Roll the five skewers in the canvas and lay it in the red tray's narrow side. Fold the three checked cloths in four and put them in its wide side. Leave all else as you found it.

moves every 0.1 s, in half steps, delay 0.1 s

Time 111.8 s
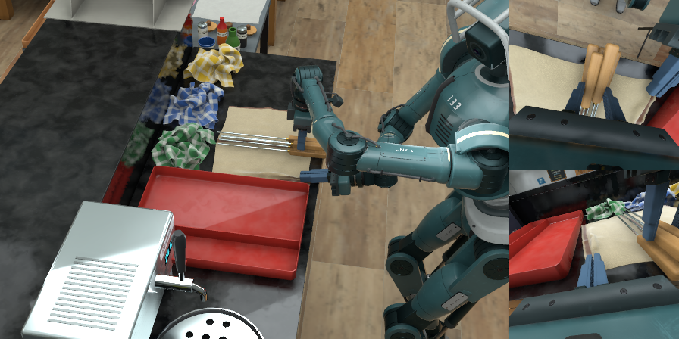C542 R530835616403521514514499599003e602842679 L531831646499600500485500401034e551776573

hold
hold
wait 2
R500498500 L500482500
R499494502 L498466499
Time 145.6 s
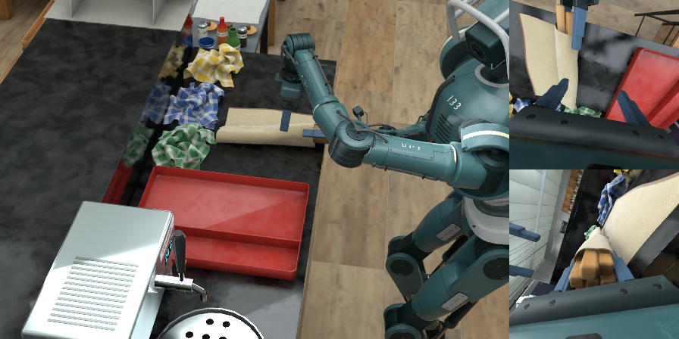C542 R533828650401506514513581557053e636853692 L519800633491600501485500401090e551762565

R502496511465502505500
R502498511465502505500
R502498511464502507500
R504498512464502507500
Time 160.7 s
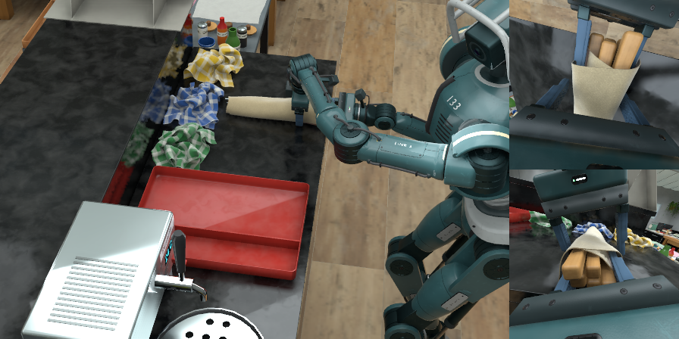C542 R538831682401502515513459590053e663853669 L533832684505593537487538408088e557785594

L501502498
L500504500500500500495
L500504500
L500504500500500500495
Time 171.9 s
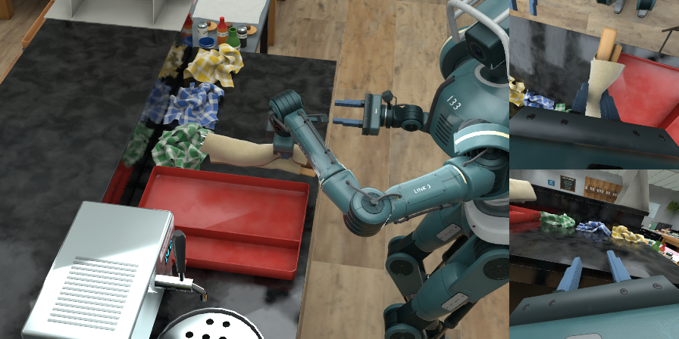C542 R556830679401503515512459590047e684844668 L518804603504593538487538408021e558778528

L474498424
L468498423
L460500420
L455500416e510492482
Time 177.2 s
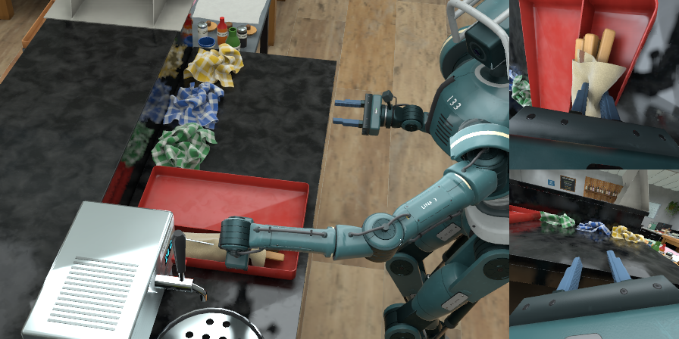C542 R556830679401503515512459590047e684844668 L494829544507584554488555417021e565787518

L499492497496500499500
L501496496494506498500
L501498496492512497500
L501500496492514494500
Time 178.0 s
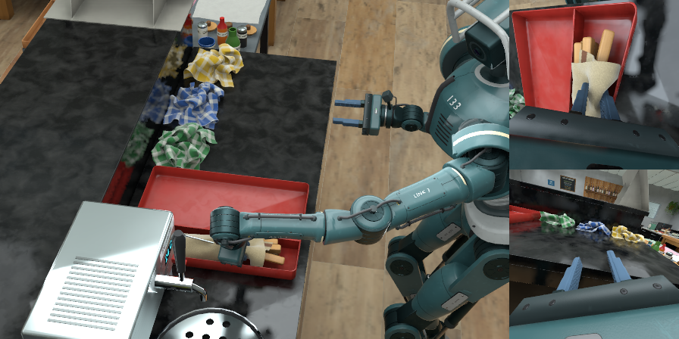C542 R556830679401503515512459590047e684844668 L494828543519588545479548415021e559783527

L500500500498502499500
hold
hold
hold
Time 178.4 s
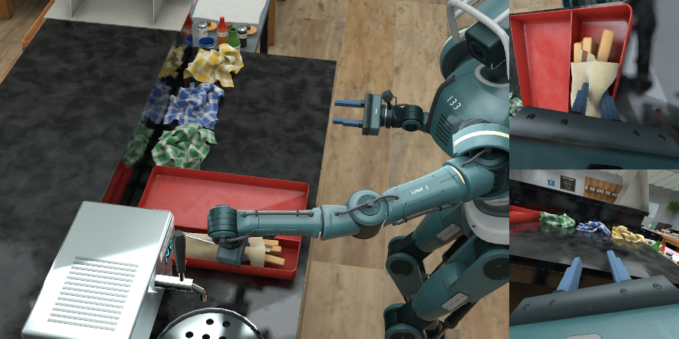C542 R556830679401503515512459590047e684844668 L494828542521588543478547415021e557782530

L501500498500500500505
L502500501
L501500503500500500513
hold
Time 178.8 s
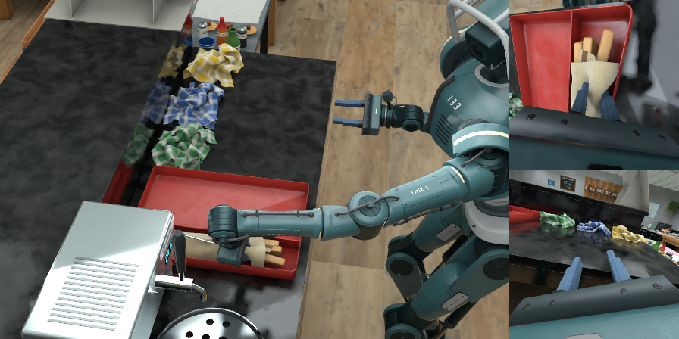C542 R556830679401503515512459590047e684844668 L495828543520588543478547415026e558782529

hold
L500500500
hold
hold
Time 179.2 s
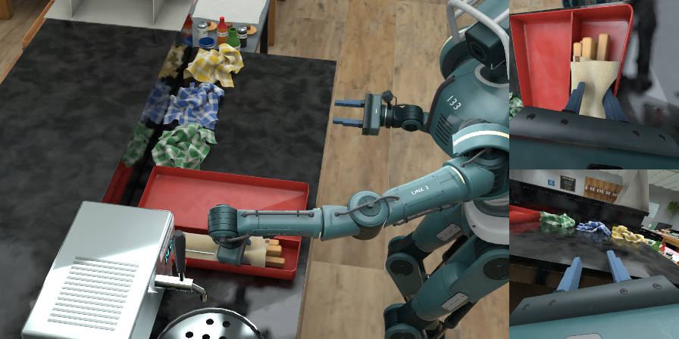C542 R556830679401503515512459590047e684844668 L495828543520588543478547415034e558782529

hold
hold
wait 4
L500498500
L498492496
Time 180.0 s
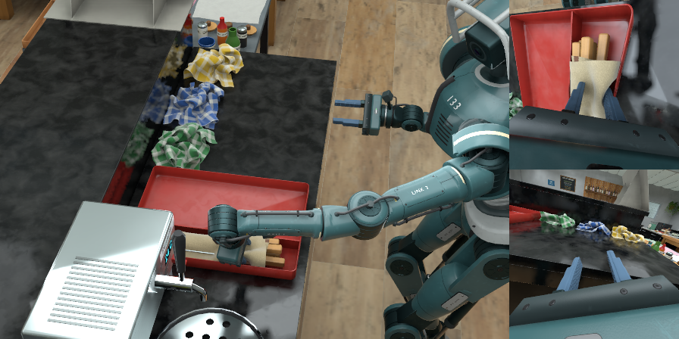C542 R556830679401503515512459590047e684844668 L495828543520588543478547415034e558782530

L497486491
L495482489
L492478487
L495478489e474462577
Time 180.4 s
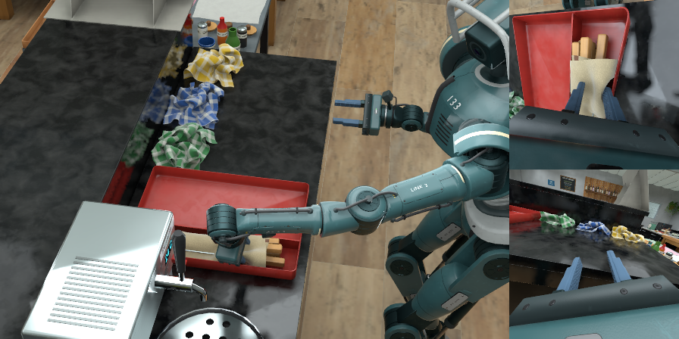C542 R556830679401503515512459590047e684844668 L494826541520588543478547415034e556780532

Le484476552
L501496498
hold
hold
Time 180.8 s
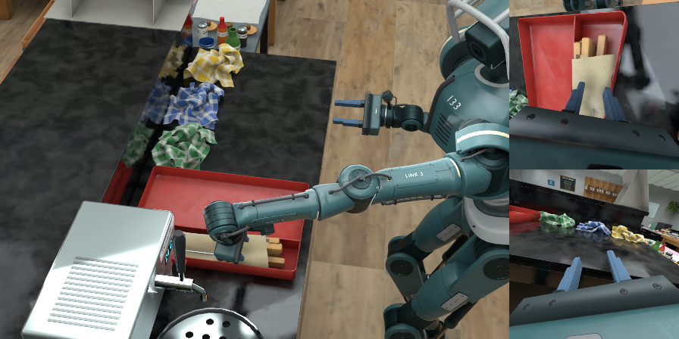C542 R556830679401503515512459590047e684844668 L494823540521588543478547415034e553775542

hold
L496500499496500502500e511512462
L497498501494498505500e528524420
L507494500494496505500
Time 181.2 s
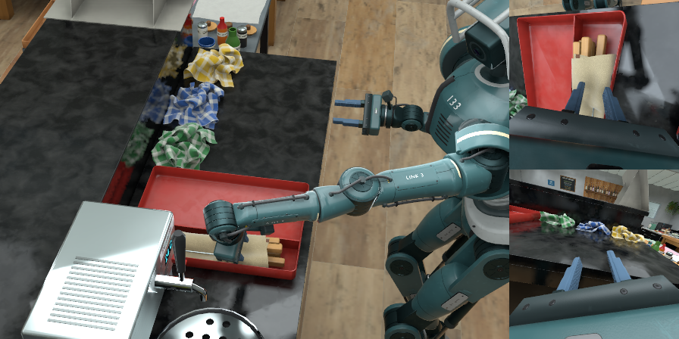C542 R556830680401503515512459590047e684845668 L493823540520589542477546414034e554776538

L509492501494496505500
L506492502494498505500
L506494502492496509500
L512492501487494513500
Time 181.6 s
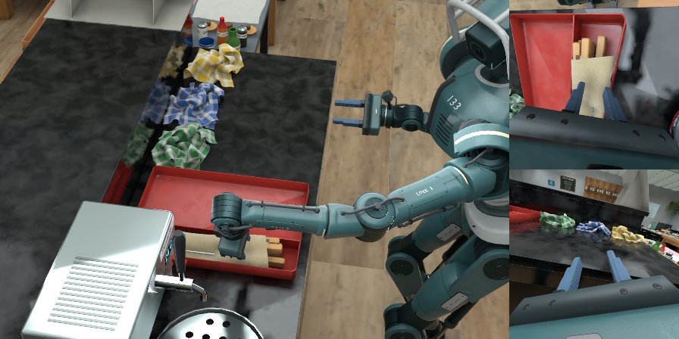C542 R556830679401503515512459590047e684844668 L494821540515592537477540411034e560779525

L517492500484494513500
L522492500482494509500
L529496500481494504500e525490466
L532498500481494504500e526490469
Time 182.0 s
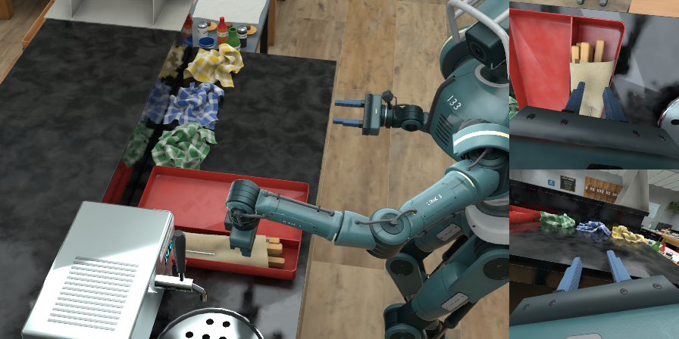C542 R556830679401503515512459590047e684844668 L497819540506597525479526406034e567780514

L536496500481494504500
L540498501479494503500
L546498500479494503500
L549500499481496504500
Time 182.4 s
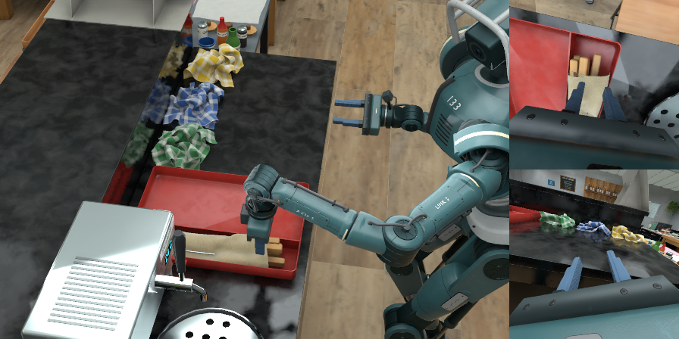C542 R556830679401503515512459590047e684845668 L504819540502599512483512402034e573779508

L536500500486496503500
L514500500
hold
hold
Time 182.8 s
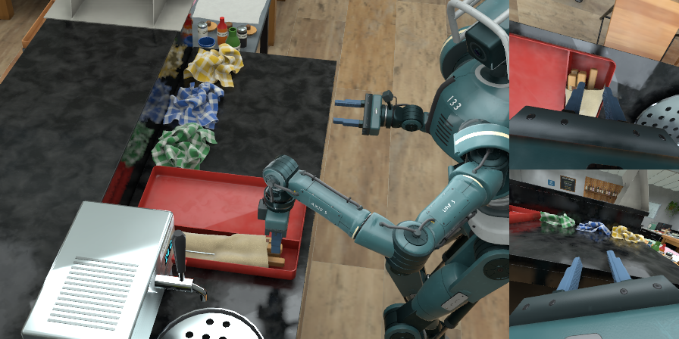C542 R556830679401503515512459590047e684845668 L513818540500600499486499401034e577779504

L510514500500502500497
L519528501500502500496
L520532499
L516528498
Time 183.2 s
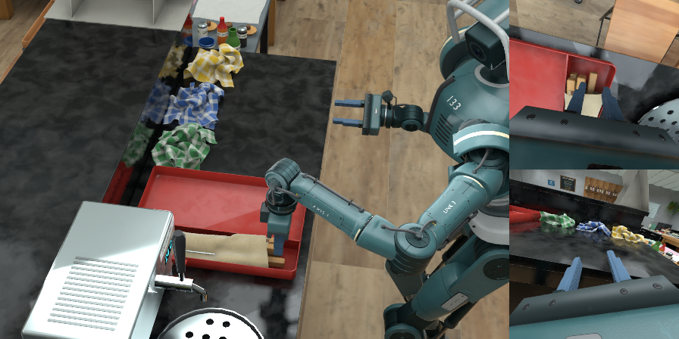C542 R556830679401503515512459590047e684845668 L515822540500600499485499401030e578780503

L512526501
L507524500
L504522501
L502518501500500500497
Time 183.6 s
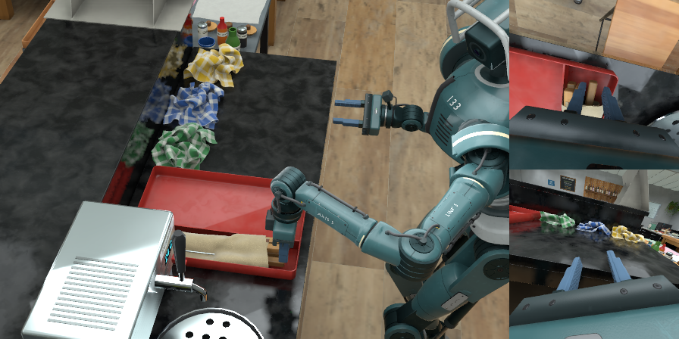C542 R556830679401503515512459590047e684845668 L517827540500600499485499401030e580781501

L500516500
hold
hold
hold
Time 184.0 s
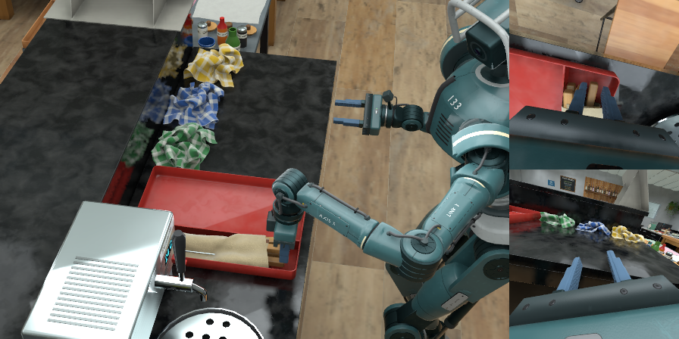C542 R556830680401502515512459590047e684845668 L517828540499600500485500401027e581782501

hold
L502510497499498504500
L502506497500498510500
L505506496502500516500
L508506496503500521500
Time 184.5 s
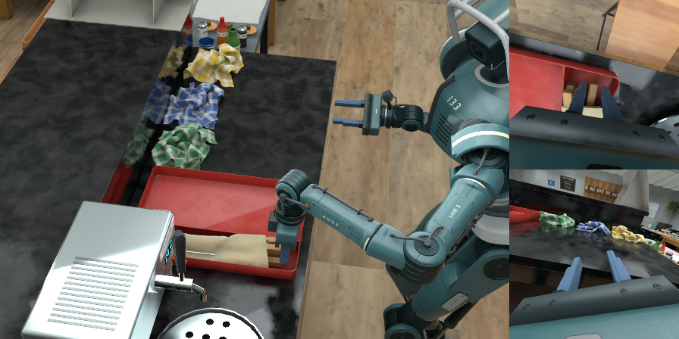C542 R556830679401503515512459590047e684845668 L517828540495600501486500401027e583782499

L511508495501500523500
L509510497503500524500
L507510497504500522500
L504512498504500519500
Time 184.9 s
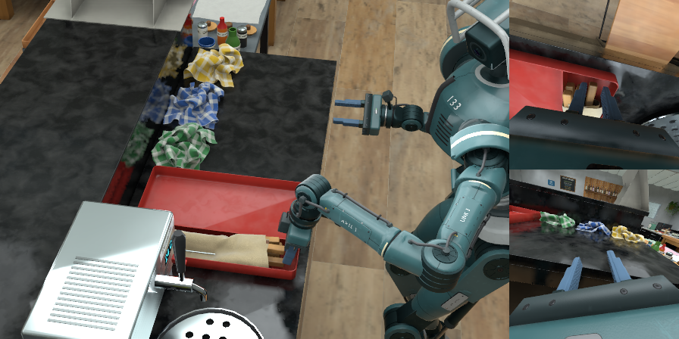C542 R556830679401503515512459590047e684845668 L519828540477597503486500401027e592781494

L501516498501500513500
L498522499
L496530499
R497502501500500500500 L491542499
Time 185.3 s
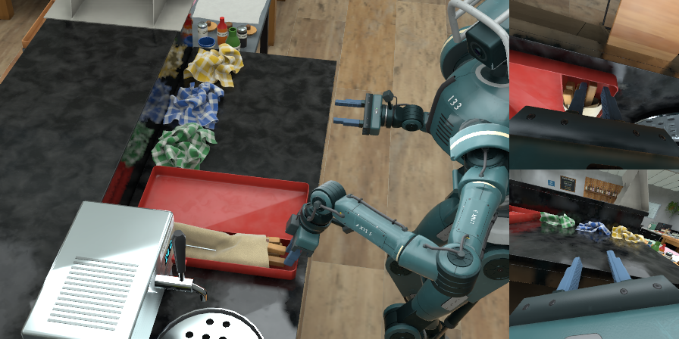C542 R557829679401502515512459590047e684845668 L519829539466594505486500401027e597781491

R496502499 L486554500
L483564500
L486562500
hold
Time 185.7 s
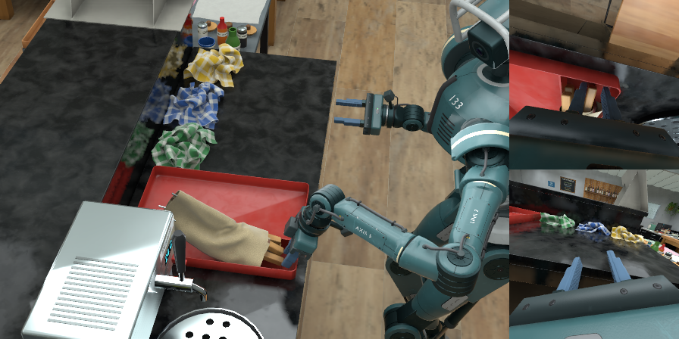C542 R557830680401502515512459590047e684845668 L518834540466594505486500401027e596782492

R502500501 L503502499500500500500
hold
R498502499
hold
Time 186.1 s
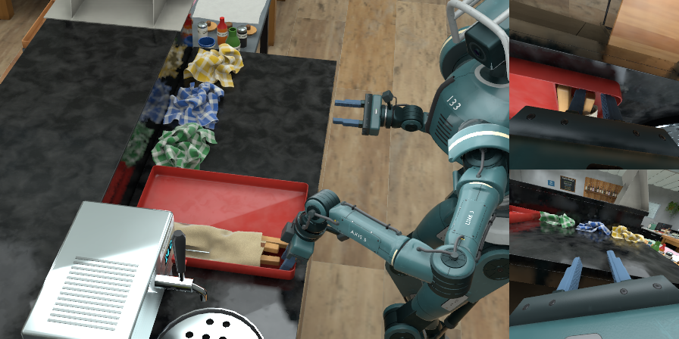C542 R556830680401502515512459590047e684845668 L517835540466594505486500401027e596783492

hold
hold
hold
L508492498
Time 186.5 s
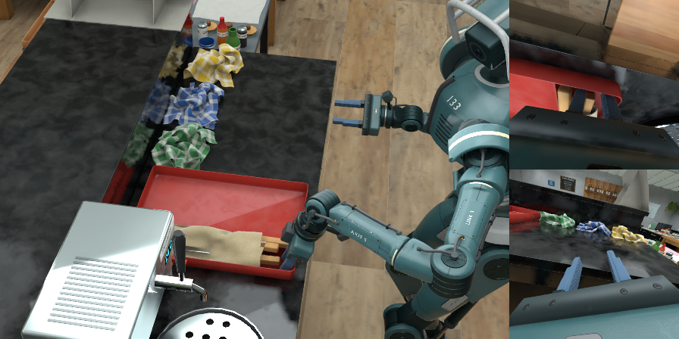C542 R556830680401502515512459590047e684845668 L517835540466594505486500401027e596783492

L514478497
L511468498
L508466498
L503466499
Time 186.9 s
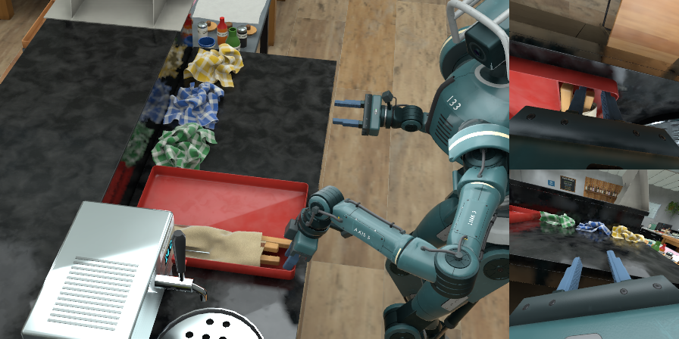C542 R556830679401502515512459590047e684845668 L519832539466594505486500401027e597782491

R500500500 L500464500499500497500
L498462503498500492500
L495460504497500486500
L488458507497500483500
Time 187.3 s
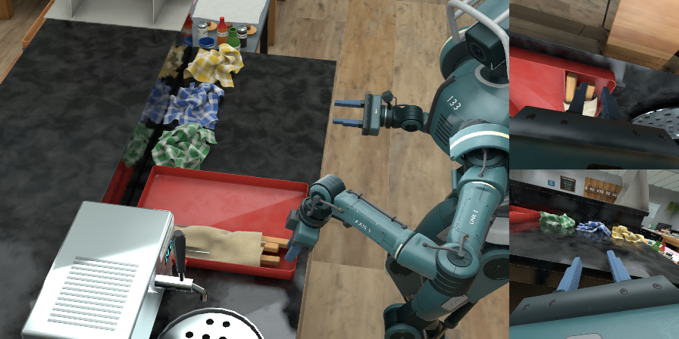C542 R556830679401502515512459590047e684845668 L520824539469595505486500401027e596781492

L486460510497500483521
L482466512497500483500
L475472512496500485538
L467474514497500486500
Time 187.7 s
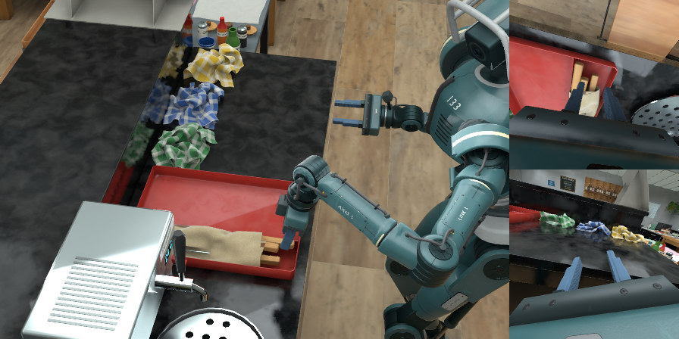C542 R556830680401502515512459590047e684845668 L517815541482598503486501401039e586780497

L461476515496500488540
L455478516496500488532
L448482516496500488540
Re498500499 L442486518496500488534e445478564
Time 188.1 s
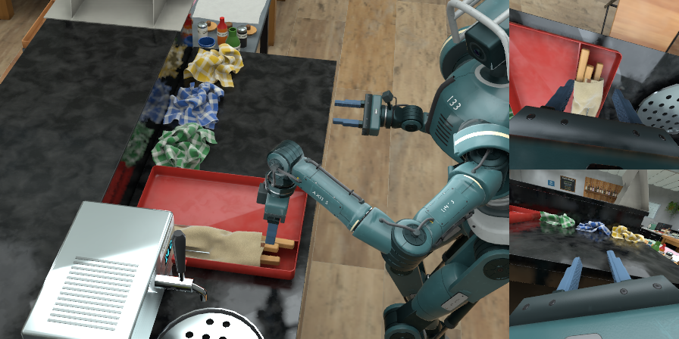C542 R556830679401502515512459590047e684845668 L508810544492600501486500401075e574778507

L442488518498500489500
L463494511
L488500504498500499500
hold
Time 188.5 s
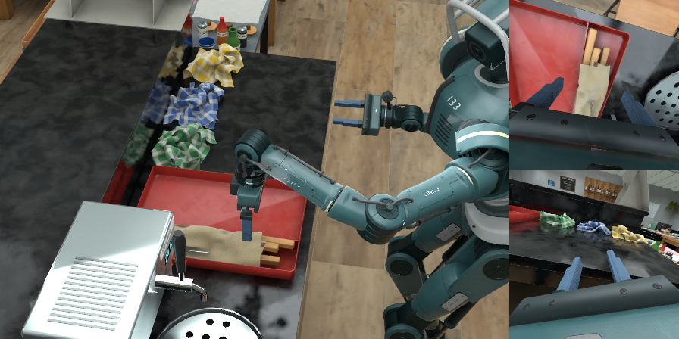C542 R556830680401502515512459590047e684845667 L498807548501600501485501401110e563774520

hold
L519520504500500500495
L538540504
L544546503502500501495
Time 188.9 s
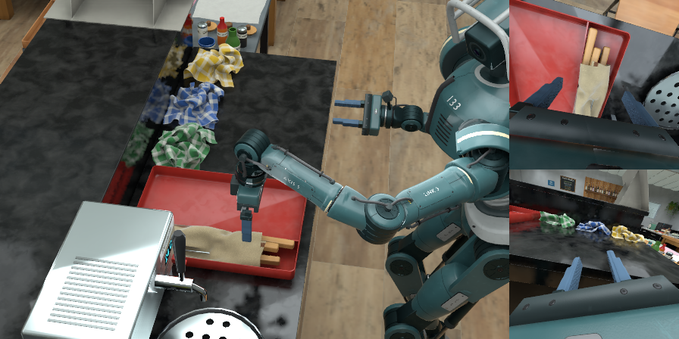C542 R556830680401502515512459590047e684845667 L499809548501600500485500401106e564775518

L540542505502500501495
L534538506501500498495
L527536506501500498495
L519532504500500500495
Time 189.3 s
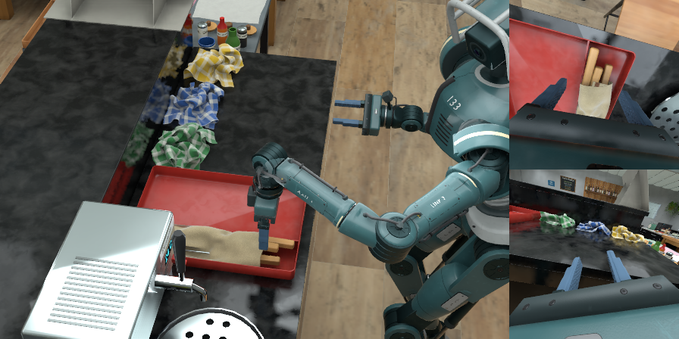C542 R556830680401502515512459590047e684845667 L508818549500600500486500401096e570780511

L513526502500500500495
L506522502501500498495
L502522501501500498495
L500520500500500500495
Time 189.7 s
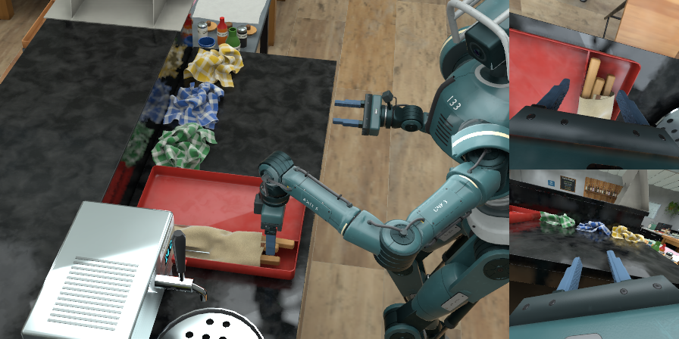C542 R556830679401502515512459590047e684845667 L511824550500600500486500401086e572783509

L500516500500500500495
L500512500500500500495
L500510500500500500495
L500506500500500500495
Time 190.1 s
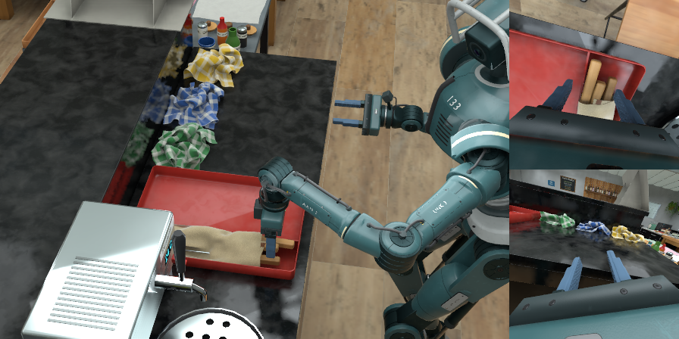C542 R556830679401502515512459590047e684845667 L511828550501600500486501401076e572784509

L500502500500500500495
L500500500500500500495
L500500500500500500495
L500500500500500500495
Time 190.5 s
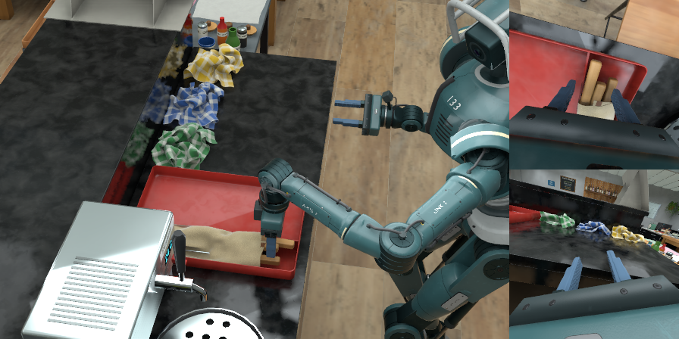C542 R556830680401502515512459590047e684845667 L511829550501600500486501401066e572784509

L500500500500500500495
L500500500500500500495
L500500500500500500495
L500500500500500500495
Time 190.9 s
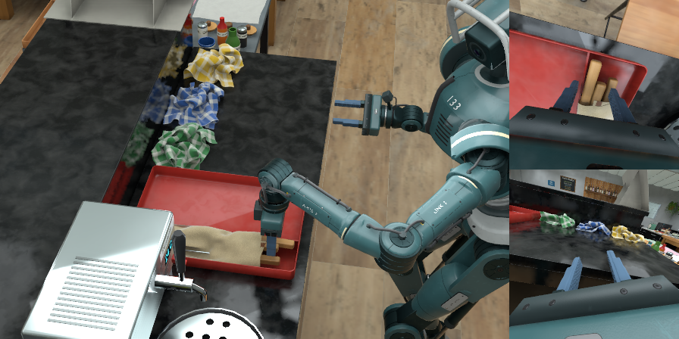C542 R556830680401502515512459590047e684845667 L511829550501600500486501401056e572784509

L500500500500500500495
L500500500500500500495
hold
L501500498
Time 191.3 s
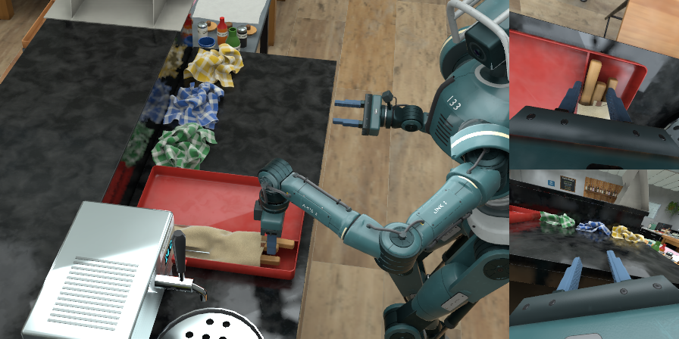C542 R556830680401502515512459590047e684845667 L511829550501600500486501401046e572784509

L501500496
hold
L499500494
L498502492
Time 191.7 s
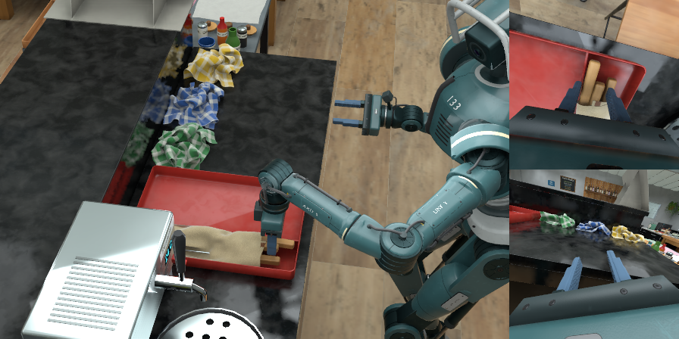C542 R556830679401502515512459590047e684845667 L511829550501600501486501401046e572784509

L500502490
L498500489
L496500488
L496500488
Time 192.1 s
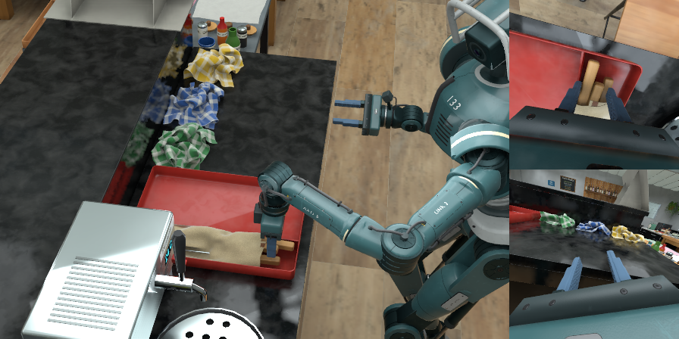C542 R556830680401502515512459590047e684845667 L511829548501600501486501401046e573784508

L498500492
hold
hold
hold
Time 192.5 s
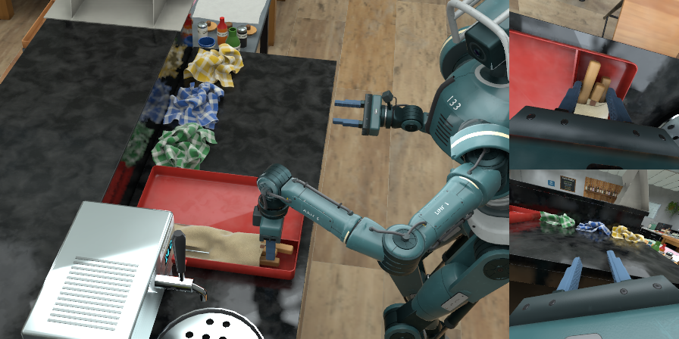C542 R556830679401502515512459590047e684845667 L510829546501600501486501401046e573784508

L502500501500504500500
L501502503500508500500
L501504503
L499506502500502500497
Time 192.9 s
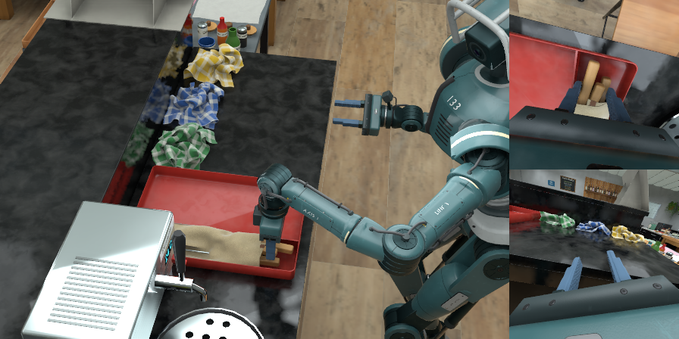C542 R556830679401502515512459590047e684845667 L510829546501600501483501401046e573784508

L500508500
L500510500
hold
L500502500
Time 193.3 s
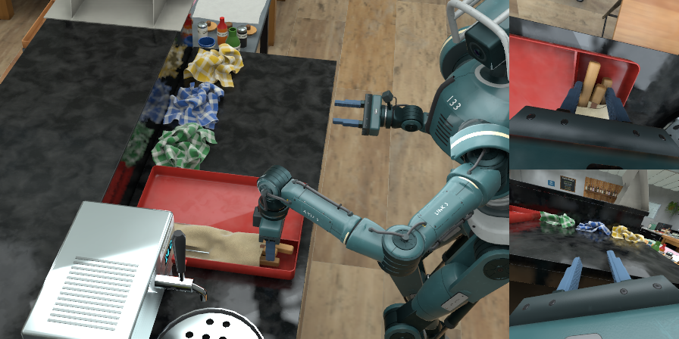C542 R556830680401502515512459590047e684845667 L510831546501600501482501402043e574785508

hold
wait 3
L500500500500500500495
L501500503
hold
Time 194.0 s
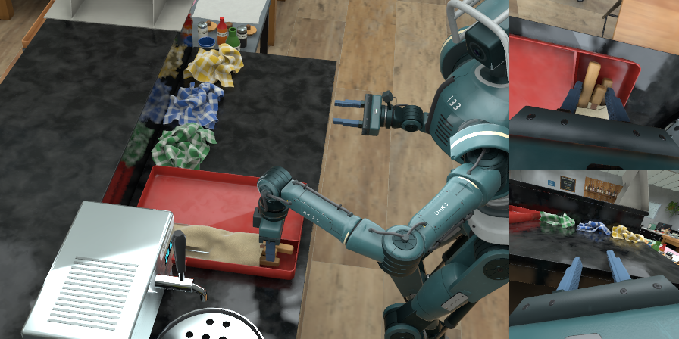C542 R556830680401502515512459590047e684845667 L510831546501600501482501402039e574785508

L499500502500500500495
L500500500
L500500500500500500495
hold
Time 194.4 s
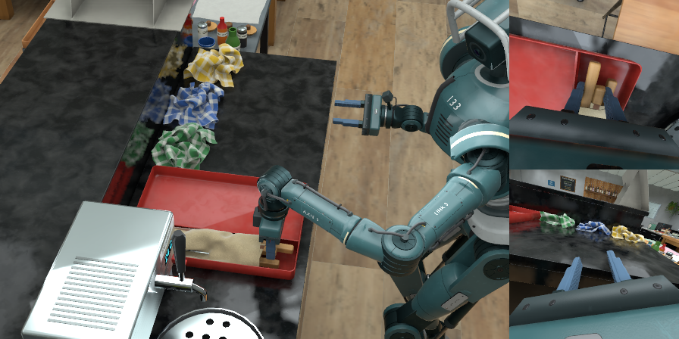C542 R556830680401502515512459590047e684845667 L510831547501600501482501402035e573785508

hold
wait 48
L500496500498500496500
L501490498497500493500e489488509
L503488499498500492500
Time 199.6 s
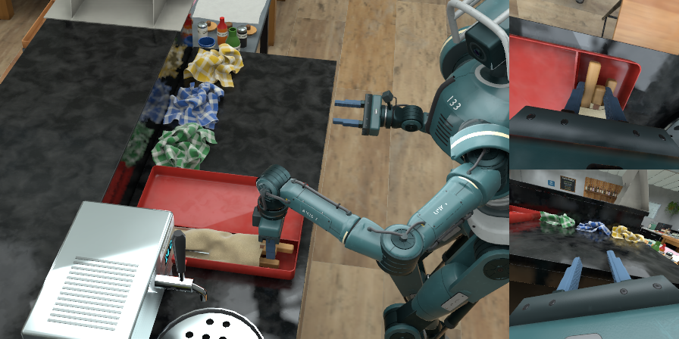C542 R556830679401502515512459590047e684845667 L510831547503600500482500402035e573785508

L503490499498500492500
L508492498
L514494497
L525496495500498500500
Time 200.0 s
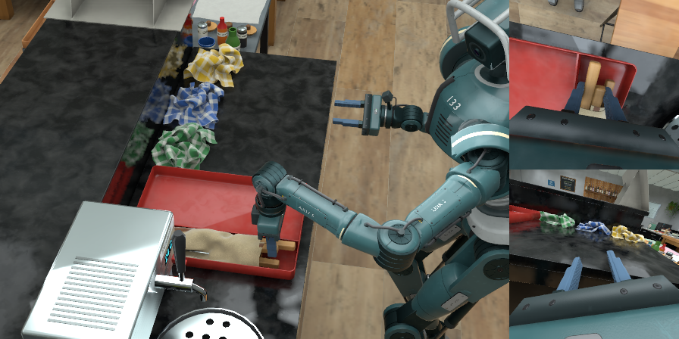C542 R556830680401502515512459590047e684845667 L512829546507600499482500402035e571783510

L533498494
L539498493499500497500
L542498492
L542496492
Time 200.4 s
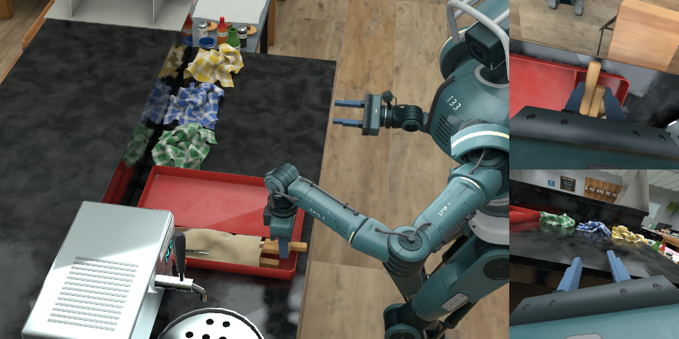C542 R556830679401502515512459590047e684845667 L519828545508600498482500402035e576783505

L543496490501500498500
L546496493
L549494492499500497500
L553494490499500497500
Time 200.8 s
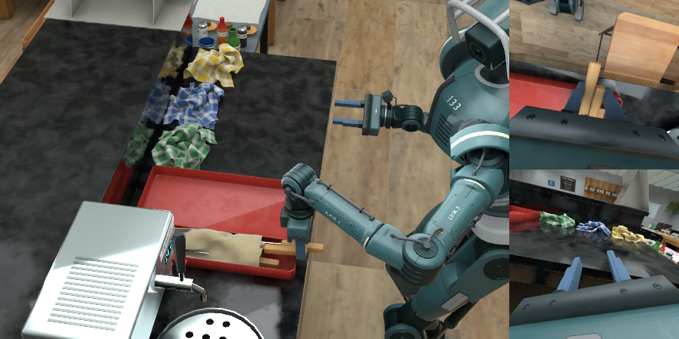C542 R556830679401502515512459590047e684845667 L529827544509600499482500402035e582783500

L556494489
L559494487499500497500
L557492488
L534496492
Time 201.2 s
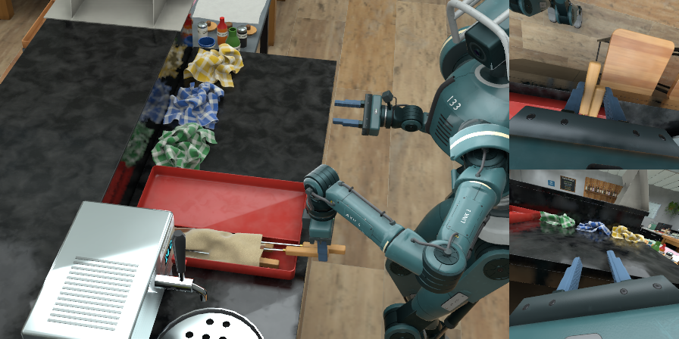C542 R556830679401502515512459590047e684845667 L542826541510599498482500402035e591782494

L511500498
hold
hold
hold
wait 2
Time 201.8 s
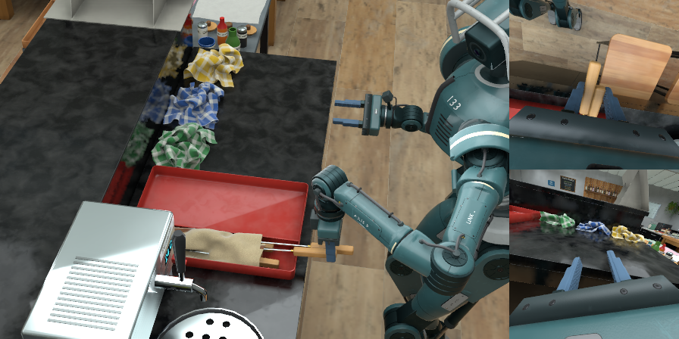C542 R556830679401502515512459590047e684845667 L544826541510599498482500402035e594781493

hold
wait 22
L525496495
L547492491501500498500
L556490489
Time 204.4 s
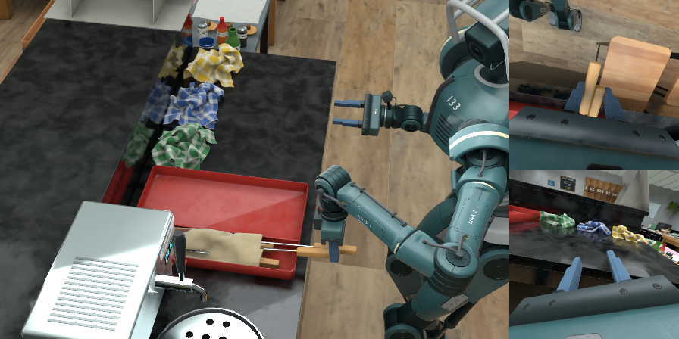C542 R556830680401502515512459590047e684845667 L548825540510599498482500402035e596781492

L553492490
L550494490
L550492490
L547492491499500497500
